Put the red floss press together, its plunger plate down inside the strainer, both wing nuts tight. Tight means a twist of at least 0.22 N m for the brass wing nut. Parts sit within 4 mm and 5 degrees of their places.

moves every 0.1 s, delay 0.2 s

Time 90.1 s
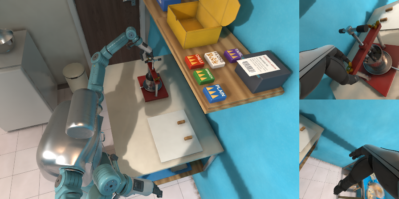C552 R493704295500600500600500492096t515488623i521606624m504606625e438702250 L495737518500600500402500520030t515483624i514420626m506457574e415726505

L486500518500506500500i501504500
L495499524500506500500i501506500
L507499523500506500500i500506500
L516501519500505500500i500506500
L522504509500505501500i499503499e560527498
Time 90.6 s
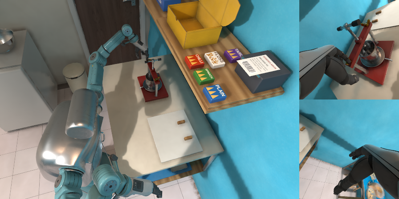C552 R493704295500600500600500492096t515488623i521606624m504606625e438702250 L491736528501600500405501532027t515483624i516425626m506457574e418727505

L524504497500505501500i499499500e551520494
L519501485501505501500
L510501479501505501500i499494501
L498501480501506501500i499494500
L488500485500506500500i499495500
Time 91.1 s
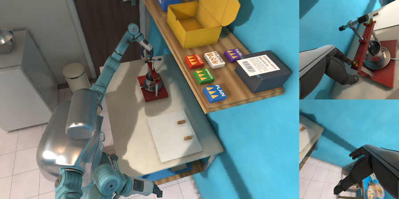C552 R494704295500600500600500492096t515488623i521606624m504606625e438702250 L499738524500600500409501540026t515483624i515427625m506457574e436734504

L484498491e455473503
L484498497e463475500
L485499503i501503500
L488500507i502505500
L490500508i502508500
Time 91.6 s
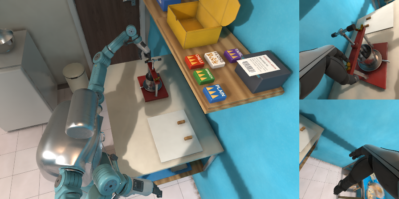C552 R493704295500600500600500492096t515488623i521606624m504606625e438702250 L492737521500600500411500545032t515483624i513417625m506457574e419725505

L492500508i502511500
L494500506i501515499
L496500505i501518499
Li501520498
Li501522498
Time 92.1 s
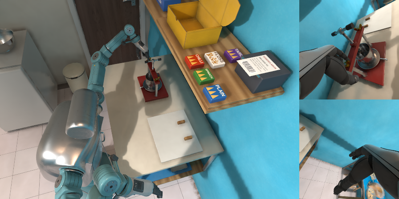C552 R494704294500600500600500492096t515488623i521606624m504606625e438702250 L490737522501600499411501546034t515483624i515412625m506457574e418725505

Li501524498
Li501525497
Li501526497
Li501527496
Li501528495
